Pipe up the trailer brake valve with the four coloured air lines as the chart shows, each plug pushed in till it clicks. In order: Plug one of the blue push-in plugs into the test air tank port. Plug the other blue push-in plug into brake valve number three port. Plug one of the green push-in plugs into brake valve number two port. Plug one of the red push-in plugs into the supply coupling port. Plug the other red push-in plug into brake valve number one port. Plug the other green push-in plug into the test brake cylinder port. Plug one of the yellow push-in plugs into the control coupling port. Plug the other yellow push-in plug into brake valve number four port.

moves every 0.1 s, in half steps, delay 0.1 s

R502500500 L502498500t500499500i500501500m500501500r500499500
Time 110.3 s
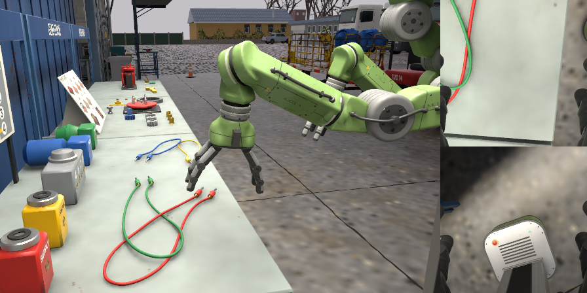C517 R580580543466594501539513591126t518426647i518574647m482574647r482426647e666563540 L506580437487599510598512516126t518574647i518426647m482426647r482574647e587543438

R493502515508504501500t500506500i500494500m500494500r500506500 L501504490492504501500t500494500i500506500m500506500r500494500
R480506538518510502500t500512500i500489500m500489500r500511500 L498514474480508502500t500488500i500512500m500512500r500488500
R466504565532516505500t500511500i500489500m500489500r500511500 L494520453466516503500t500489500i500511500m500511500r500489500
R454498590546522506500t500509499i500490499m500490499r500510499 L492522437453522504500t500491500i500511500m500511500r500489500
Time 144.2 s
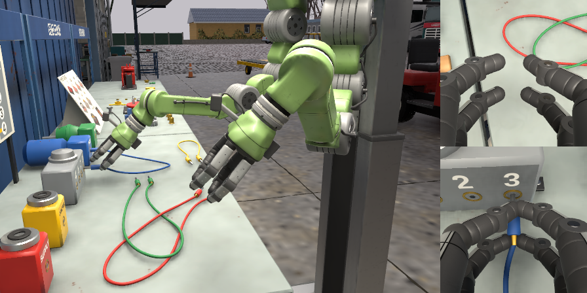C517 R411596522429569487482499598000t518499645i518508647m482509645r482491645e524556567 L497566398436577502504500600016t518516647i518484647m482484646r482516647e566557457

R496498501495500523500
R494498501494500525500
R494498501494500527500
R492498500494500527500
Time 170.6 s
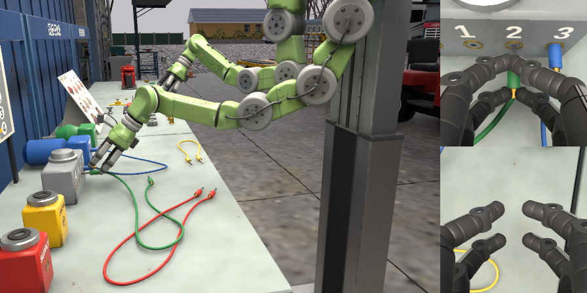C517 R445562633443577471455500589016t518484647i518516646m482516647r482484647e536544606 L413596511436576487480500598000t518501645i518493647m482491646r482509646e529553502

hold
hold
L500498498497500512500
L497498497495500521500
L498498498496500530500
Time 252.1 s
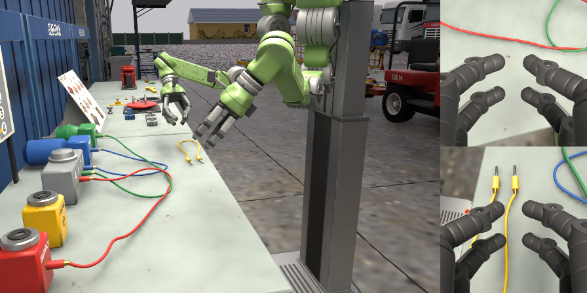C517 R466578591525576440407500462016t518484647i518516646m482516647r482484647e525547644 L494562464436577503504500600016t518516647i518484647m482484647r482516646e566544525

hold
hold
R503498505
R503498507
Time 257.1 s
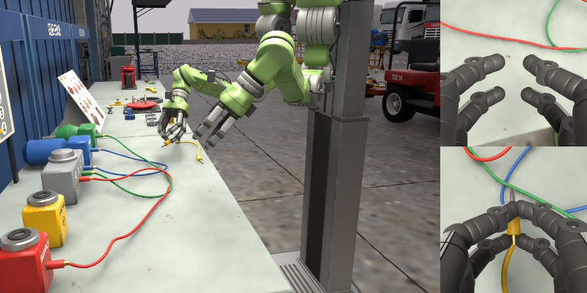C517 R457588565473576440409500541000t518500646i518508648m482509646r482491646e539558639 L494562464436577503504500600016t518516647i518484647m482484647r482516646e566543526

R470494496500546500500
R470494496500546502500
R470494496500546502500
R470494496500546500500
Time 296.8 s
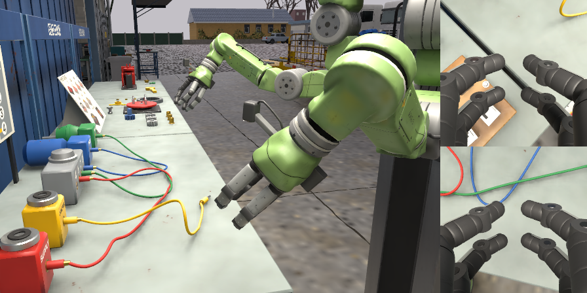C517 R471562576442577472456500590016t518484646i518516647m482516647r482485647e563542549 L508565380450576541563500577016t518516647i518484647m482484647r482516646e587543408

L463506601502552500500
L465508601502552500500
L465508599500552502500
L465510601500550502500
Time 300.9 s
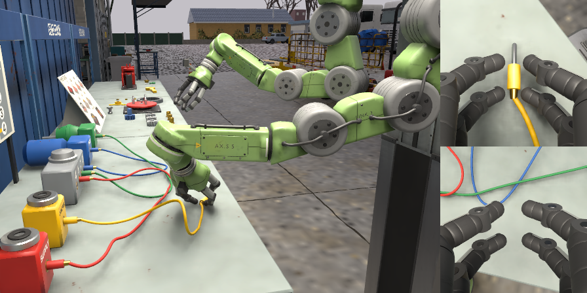C517 R471562576442577471456500590016t518484647i518516647m482516647r482484647e563541548 L492604476523575562594500465016t518516647i518484647m482484647r482516646e554550434

Lm500510499r500490499
Lm500524488r500476488
Lm500523488r500477488
Lm500523487r500477487
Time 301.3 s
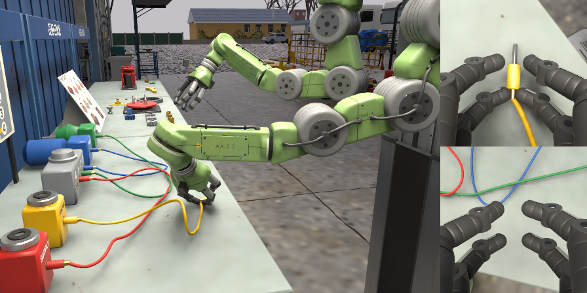C517 R471562576442577471456500590016t518484647i518516647m482516647r482484647e563541548 L492604476523575562594500465016t518516647i518484647m482490645r482509645e554550434

Lm500523487r500477487
hold
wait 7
L502488498e498484502
L502476498e498482500
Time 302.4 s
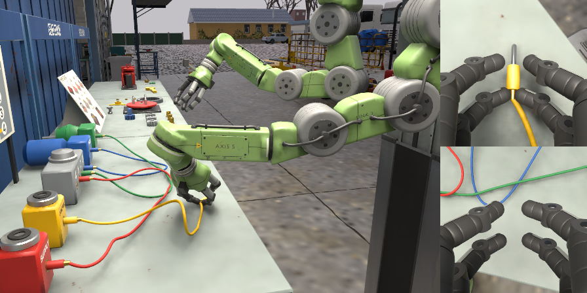C517 R471561576442577471456500590016t518484647i518516647m482516647r482484647e563541548 L492603476523575562594500465016t518516647i518484647m482490645r482509644e554549434

L502456498
L502442498
L502442498
L502454498
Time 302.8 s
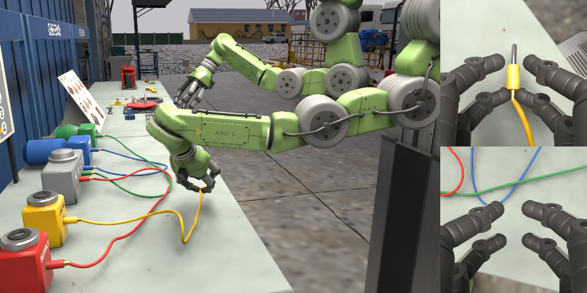C517 R471562576442577471456500590016t518484647i518516647m482516647r482484647e564540548 L492593476523575562594500465016t518516647i518484647m482490645r482509644e555544434

L502476498
hold
L502498498500500500500
hold
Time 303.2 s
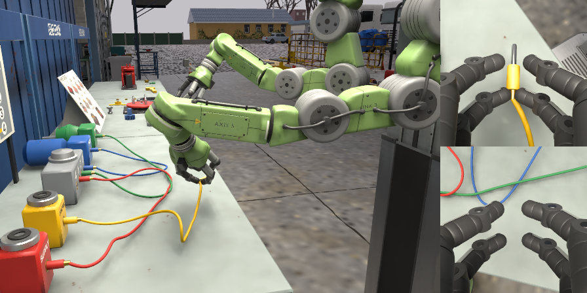C517 R471562576442577471456500590016t518484647i518516647m482516647r482484647e564540548 L492590476523575562594500465016t518516647i518484647m482490645r482509644e555543434

hold
hold
hold
hold
B502493500
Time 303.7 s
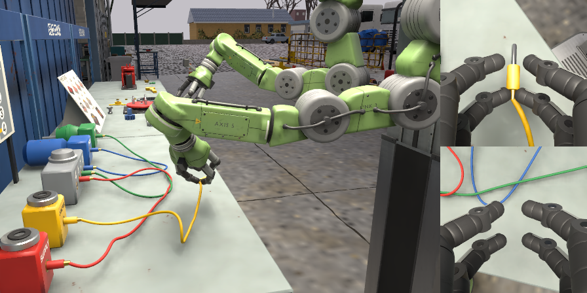C517 R471562576442577471456500590016t518484647i518516647m482516647r482484647e564540548 L492590476523575561594500465016t518516647i518484647m482490645r482509644e555543434

B506481500
B510468501
B513459501
B514453500
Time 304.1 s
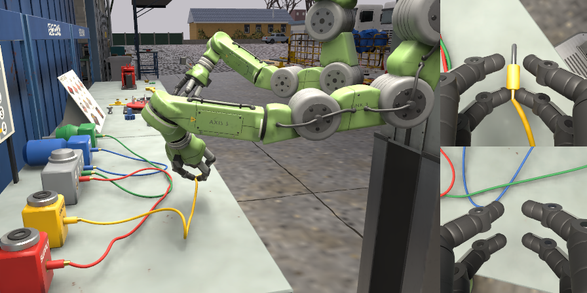C517 R465561586442577472455499590016t518484647i518516647m482516647r482484647e557540559 L486590486523575562594500465016t518516647i518484647m482490645r482509644e548543445

B515450500
B515452500
B513458500
B510467500
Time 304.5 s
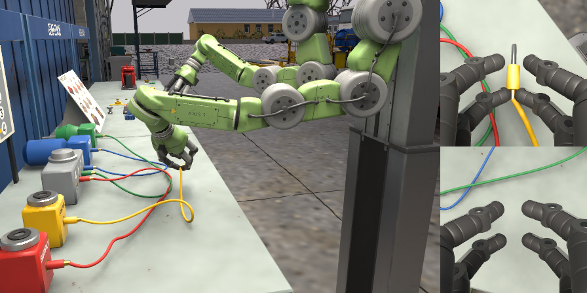C517 R454562607443577471456500590016t518484647i518516647m482516647r482484647e547540578 L474590507523576561594500465016t518516647i518484647m482490645r482509644e538543465

B506479501
hold
hold
hold
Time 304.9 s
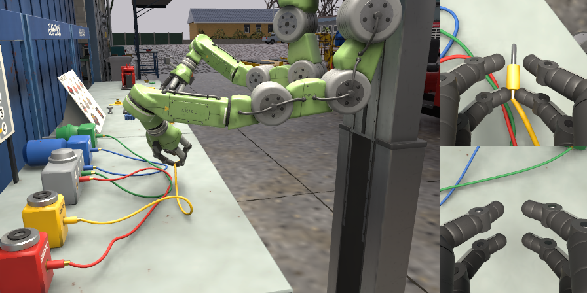C517 R451562611443577471455500589016t518484647i518516647m482516647r482484647e544540583 L472590511523575561594500465016t518516647i518484647m482490645r482509644e536543469

hold
hold
hold
hold
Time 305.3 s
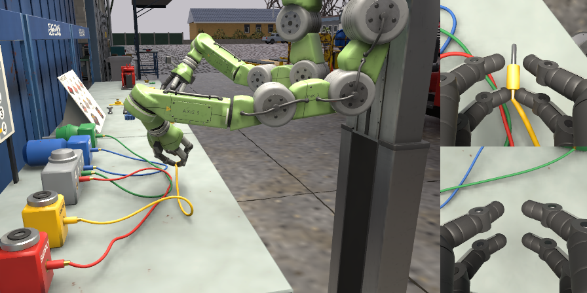C517 R451561611443577471455500589016t518484647i518516647m482516647r482484647e544540583 L472590511523575562594500465016t518516647i518484647m482490645r482509644e535543469

hold
hold
hold
hold
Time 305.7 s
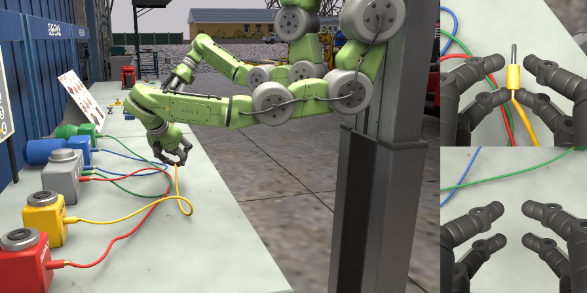C517 R452561611442577471455500589016t518484647i518516647m482516647r482484647e544540583 L472590511523575562594500465016t518516647i518484647m482490645r482509644e535543469

hold
hold
L490500500500492500500
L476500499500484500500
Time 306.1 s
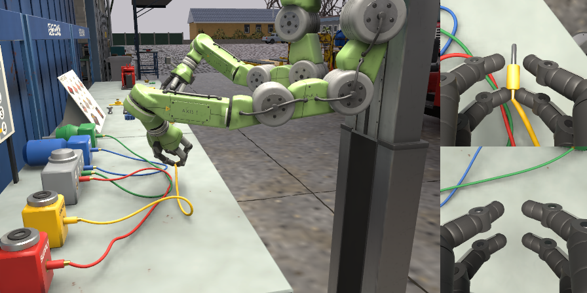C517 R451562611443577471455500589016t518484647i518516647m482516647r482484647e544540583 L471590511522575562594500467016t518516647i518484647m482490645r482509644e535543469

L464498496502478500500
L454500496502472500500
R502498498 L449502497502468500500
L449500497502468502500
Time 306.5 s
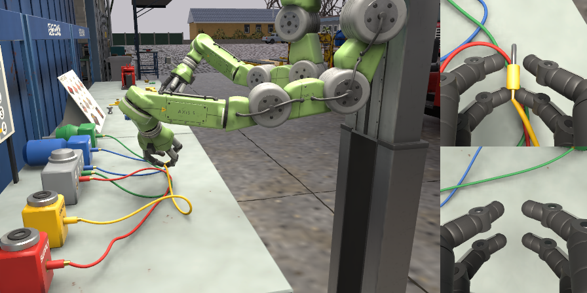C517 R451561611443577471455500589016t518484647i518516647m482516647r482484647e544540583 L461590511510574566599499486016t518516647i518484647m482490645r482509644e532543468

L449500497502468502500
L449504497502468502500
L454524496500470502500
L460544498500474500500
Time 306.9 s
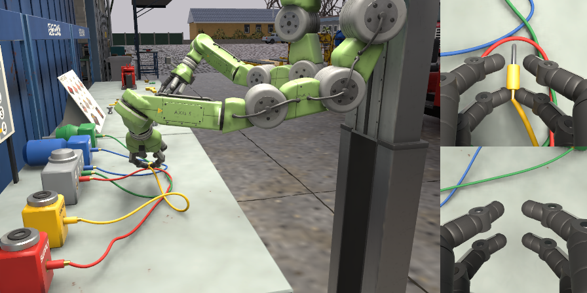C517 R451562611442577471455500589016t518484647i518516647m482516647r482484647e544540583 L449593511494574567600500509016t518516647i518484647m482490645r482509644e530544468

L476548499502484500500
L492542498502492502500
L502534498
L504524499
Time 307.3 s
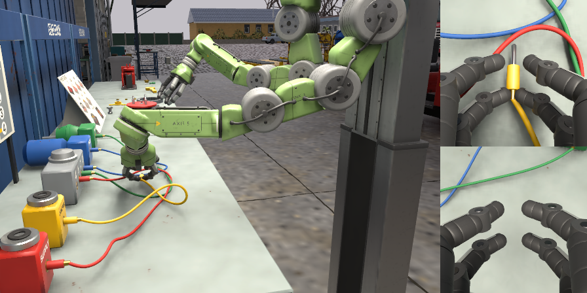C517 R451562611443577471455500589016t518484647i518516647m482516647r482484647e544540583 L445602511489573567599500517016t518516647i518484647m482490645r482509644e529547468

L504512499
hold
hold
hold
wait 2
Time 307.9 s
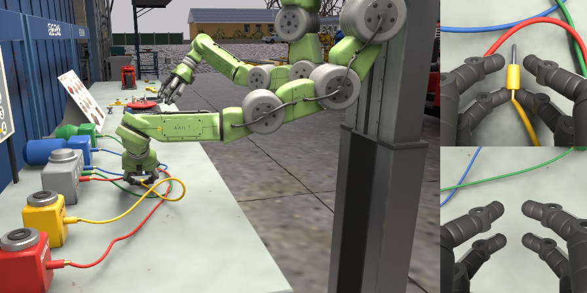C517 R451562611443577471455500589016t518484647i518516647m482516647r482484647e544540583 L445604511488574567599500517016t518516647i518484647m482490645r482509644e530547468

L502496500
hold
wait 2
Lt500502500i500498500m500490502r500511502
Lm500489502r500513503
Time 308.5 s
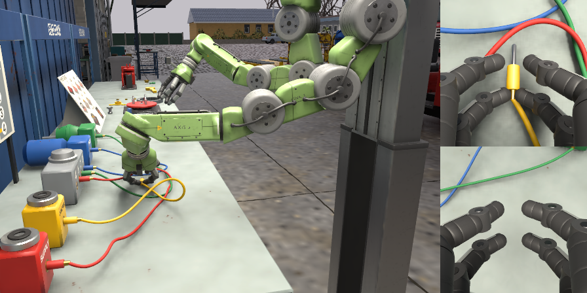C517 R451562611443577471455500589016t518484647i518516647m482516647r482484647e544540583 L445604511488574567599500517017t518517647i518483647m482490645r482510644e529547468

Lm500487503r500514503
Lm500495501r500505501
Lm500501500r500499500
hold
Lr500498500
hold
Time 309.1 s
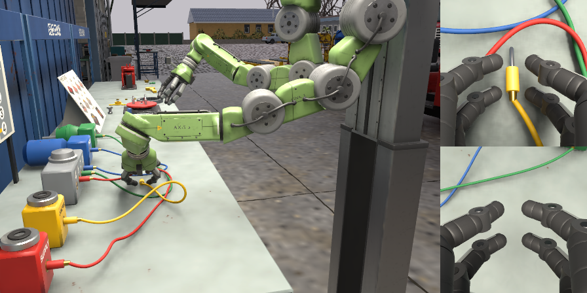C517 R451562611443577471455500589016t518484647i518516647m482516647r482484647e544540583 L445604511488574567599500517020t518518647i518482647m482481647r482519647e529547468

Lr500499500
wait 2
L505500497
L503502497
L503502497
L503502497
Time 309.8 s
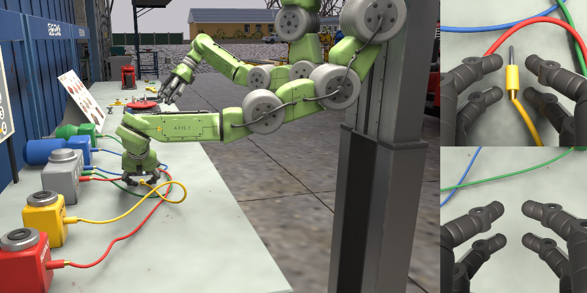C517 R451562611443577471455500589016t518484647i518516647m482516647r482484647e544540583 L445605511488573567599500517020t518518647i518482647m482481647r482518647e529547468

hold
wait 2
L502494498t500495500i500505500m500505500r500494500
L502488498
Lt500495500i500505500m500505500r500494500
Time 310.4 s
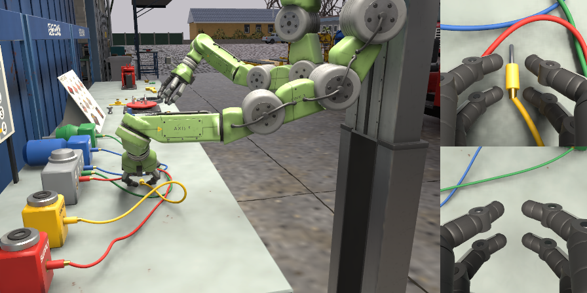C517 R451562611443577471455500589016t518484647i518516647m482516647r482484647e544540583 L445604511488574567599500517015t518515647i518484647m482484647r482516647e530547468

Lt500495500i500505500m500506500r500494500
Lt500495500i500505500m500505500r500494500
Lt500495500i500505500m500506500r500494500
Lt500495500i500505500m500501499r500499499
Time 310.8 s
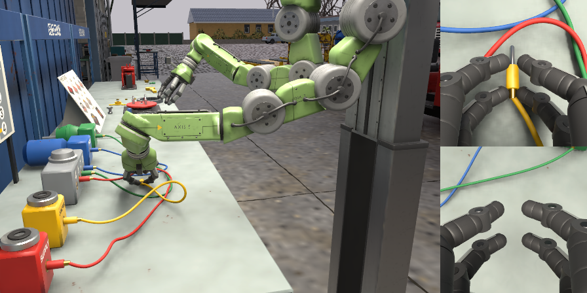C517 R451562611443577471455500589016t518484647i518516647m482516647r482484647e544540583 L445604511488574567599500517003t518509647i518490647m482488647r482510648e530547468

Lt500495500i500505500
Lt500495500i500506500
Lt500494499i500507499
Lt500497499i500504498m500503499r500497499
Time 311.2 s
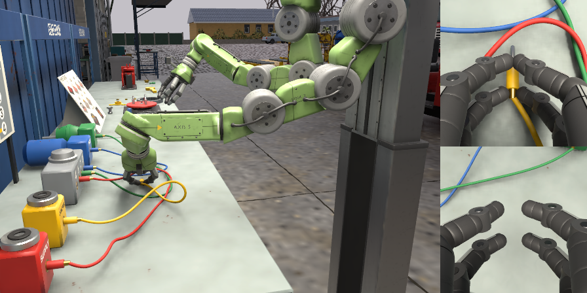C517 R451562611443577471455500589016t518484647i518516647m482516647r482484647e544540583 L445604511488574567599500517000t518505648i518493648m482488647r482511647e530547468

Lt500492496i500512494m500511496r500489496
Li500513494
L502496498t500492496i500513494m500511496r500489496
L502486498t500491496i500514494m500512496r500488495
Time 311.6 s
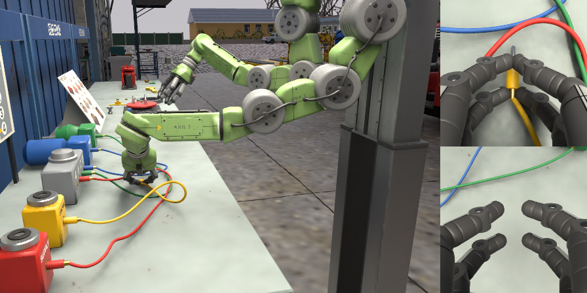C517 R451562611443577471455500589016t518484647i518516647m482516647r482484647e544540583 L445604511488574567599500517000t518504647i518493648m482489647r482509647e530547468

L504474499t500490495i500516492m500513494r500486494
L504456499t500489495i500517492m500514494r500485494
L502440498t500488494i500518491m500516493r500484493
L502442498i500519491m500517493r500483492
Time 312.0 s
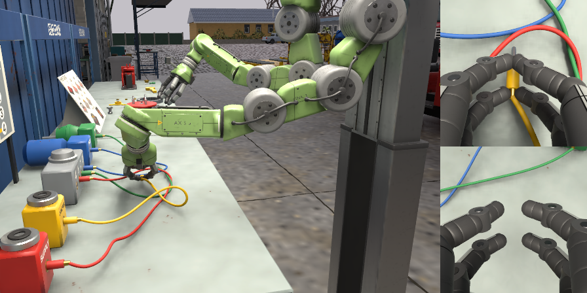C517 R451562611443577471455500589016t518484647i518516647m482516647r482484647e544540583 L445596511488574567599500517000t518504647i518493648m482490647r482509647e531545468

L502456498t500487493i500521489m500518491r500482491
L502476498t500486493i500522489m500519491r500480491
Lt500485492i500523488m500520490r500479489
Lt500484492i500524487m500521489r500478489
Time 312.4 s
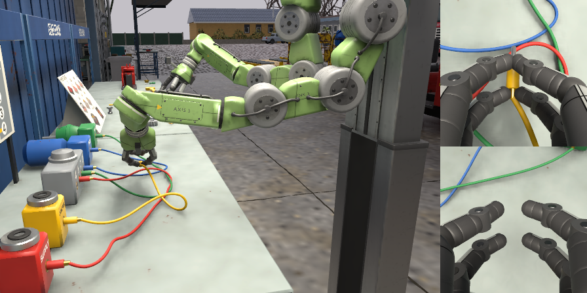C517 R451562611443577471455500589016t518484647i518516647m482516647r482484647e544540583 L446589511488574567599500517000t518504647i518493648m482490647r482508647e530543468

Lt500484491i500525486m500523488r500477488
Lt500483491i500526485m500524488r500476487
L503496497500490500500t500482490i500528484m500525487r500475486
L500496490500480502500t500481489i500529483m500526486r500474485
L499498485501468504500i500530482m500527485r500473484
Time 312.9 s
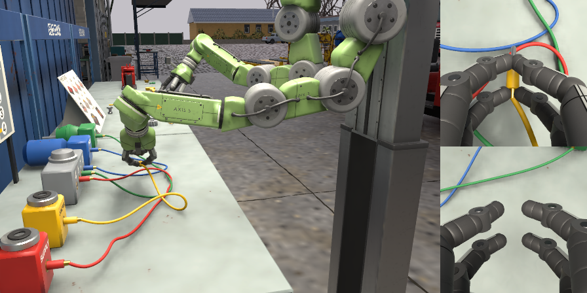C517 R451562611443577471455500589016t518484647i518516647m482516647r482484647e544540583 L445589510485574566598500522000t518503647i518494647m482490647r482508647e533545468

L500496482503458505500t500480488i500531481m500528484r500472483
L500496482505454505500t500479487i500532480m500529483r500471482
L498494481503454505500t500478487i500533479m500530482r500470481e556536504
L498496481503454505500t500478486i500534478m500531481r500469480e552532505
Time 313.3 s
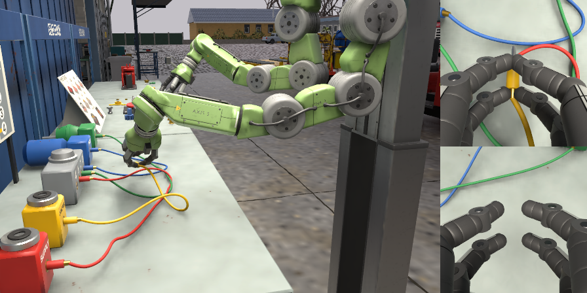C517 R452561611442577471455500589016t518484647i518516647m482516647r482484647e544541583 L444588506463571559586502551000t518503646i518493647m482490646r482508647e546553468

L496496481503454505500t500477486i500535477m500532480r500468479e550526506
L495496483503454507500t500476485i500536476m500533479r500467478e547520508
L497498483503454505500i500537474m500534478r500466477e543518509
L497496483503454505500t500475484i500538473m500535477r500465476e537514510
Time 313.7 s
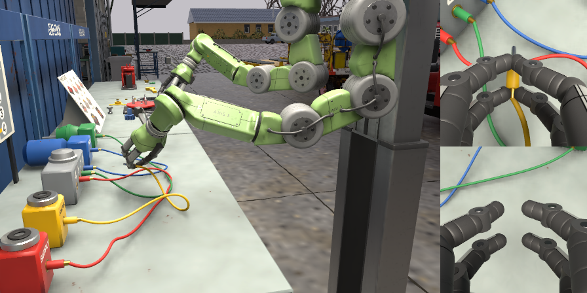C517 R451561611443577471455500589016t518484647i518516647m482516647r482484647e544541583 L442588502442569544563504578000t518503646i518494647m482490646r482508647e556557470

L497496483503454505500t500474483i500539472m500536476r500464475e532510511
L497498483503454505500i500540471m500537475r500463474e526508512
L495498483503454505500t500473482i500541470m500538474r500462473e516506512
L495498483501454504500t500472481i500541469m500539473r500461472e507504514
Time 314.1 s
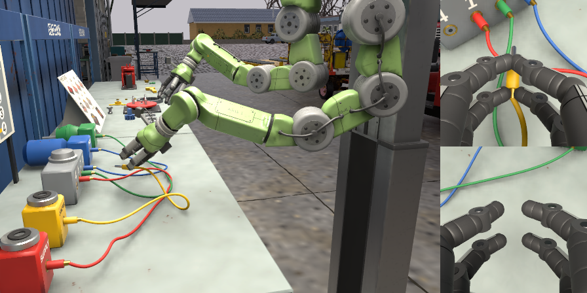C517 R452562611443577471455500589016t518484647i518516647m482516647r482484647e544541583 L441587498428566523532503595000t518503646i518494647m482490646r482508647e561559472

L494500482501454504500i500542468m500540472r500460471e501502515
Re498498500 L483506482503454505500t500471479i500543466m500541470r500459469e486502517
L471514482503454505500t500470479i500544465m500542469r500458468
L461522482501462504500t500470478i500545464m500542468r500458467
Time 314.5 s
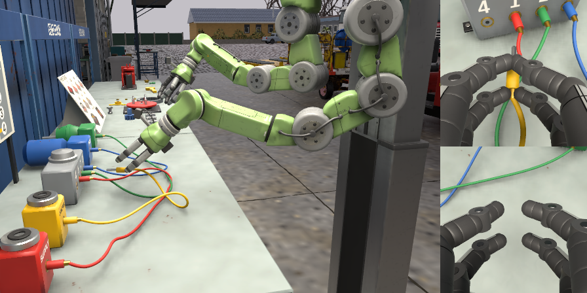C517 R452562611443577471455500589016t518484647i518516647m482516647r482484647e544541583 L437588493422563498498501600000t518503646i518494647m482490646r482508647e558560476

L454526484501472504500t500469478i500545463m500543467r500457466
L462526488502482502500t500469477i500546462m500544466r500456465
L473520490500488500500t500468476i500547460m500545464r500455463
L489510494500494500500t500467475i500547459
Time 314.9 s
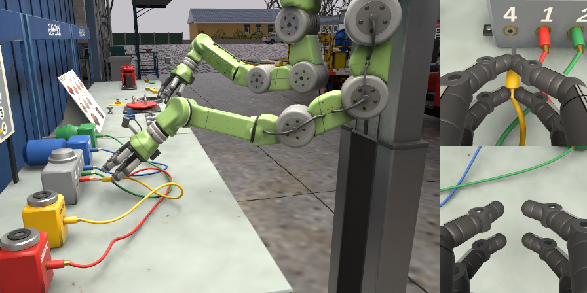C517 R451562611443577471455500589016t518484647i518516647m482516647r482484647e544541583 L428594490423562483479500598000t518502646i518494647m482490646r482508647e550558479

Li500548458m500546462r500454461
Lt500466474i500549457m500547461r500453460
L502498498t500466473i500549455m500547460r500453459
Lt500465472i500550454m500548458r500452457
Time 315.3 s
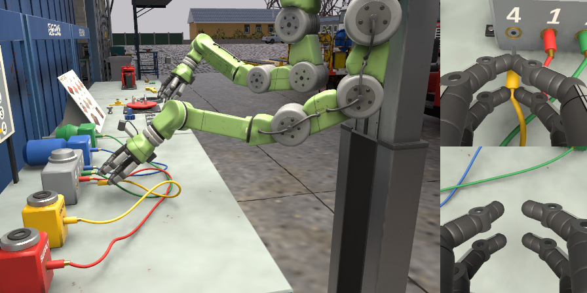C517 R452561611442577471455500589016t518484647i518516647m482516647r482484647e544541583 L427595490423561482478500597000t518502646i518494647m482490646r482508647e549558479

Li500550453
L495500497t500464471i500551451m500549456r500451455
L489500494t500464470i500552450m500550455r500451454
L485500493i500552449m500550454r500450453
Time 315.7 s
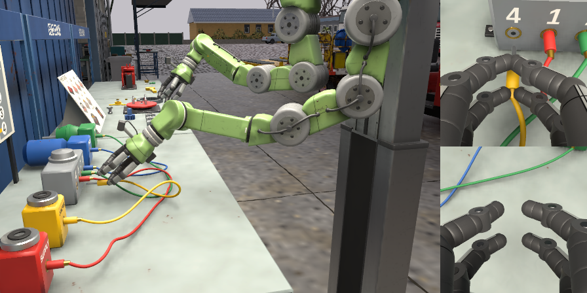C517 R451562611443577471455500589016t518484647i518516647m482516647r482484647e544541583 L426595489423562482478500597000t518502646i518493647m482490646r482508646e548557479

L483500494t500463468i500552447m500551452r500449451
L483500494500498500500i500553446m500551451r500449450
L483498494t500462468i500553445m500552450r500449449
L485496495t500462467i500554444m500552449r500448448
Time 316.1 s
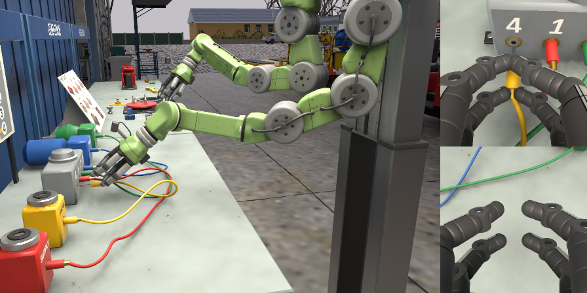C517 R451562611443577471455500589016t518484647i518516647m482516647r482484647e544541583 L421595488423562481477501597000t518501645i518493647m482490646r482508646e544555480

L491498494t500462466i500554442m500553447r500448446
Lt500461465i500555441m500553446r500447445
Li500555440m500553445r500447444
Lt500461464i500555439m500554444r500447443
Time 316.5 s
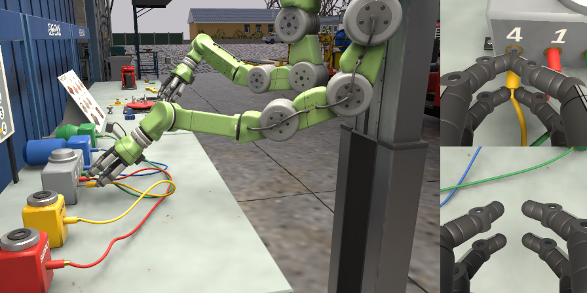C517 R451562611442577471455500589016t518484647i518516647m482516647r482484647e544541583 L419595488423562482477501597000t518501645i518493647m482490646r482508646e542555480

hold
L500498498500500502500t500461465
L498498498499500506500
L495498497498500510500
L495498497497500514500
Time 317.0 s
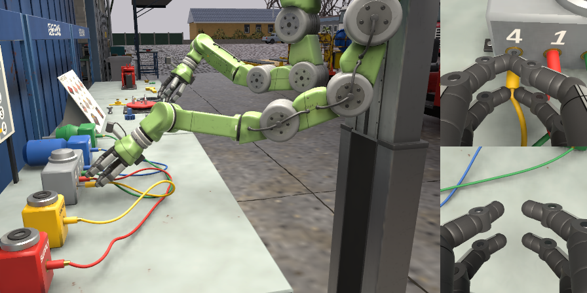C517 R451562611443577471455500589016t518484647i518516647m482516647r482484647e544541583 L419595488422559481477501597000t518501645i518493647m482490646r482508646e543556479

L493496496496500518500
L489496496496500518500
L485496495498500518500
L481498494
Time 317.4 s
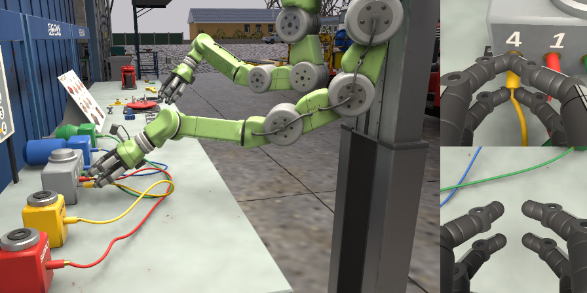C517 R452561611442577471455500589016t518484647i518516647m482516647r482484647e544541583 L417595487416550480477501597000t518501645i518493647m482490646r482508646e544559479

L477496493
L467494491m500554445r500447444
L462496488
L468500489
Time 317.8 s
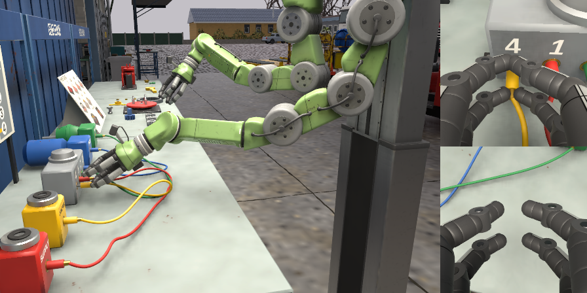C517 R453561611442576471455500589016t518484647i518516647m482516647r482484647e544541583 L415595487415548480477500597000t518501645i518493647m482490646r482508646e541557480

L483496494499500504500
L493498494
L503498497
L502498498
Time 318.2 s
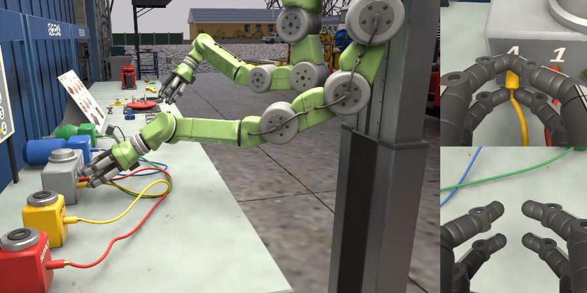C517 R452561611442577471455500589016t518484647i518516647m482516647r482484647e544541583 L414595487415548480477500597000t518501645i518493647m482490646r482508646e542558480

L502498498
hold
hold
Lt500462466i500555440m500554446r500448445
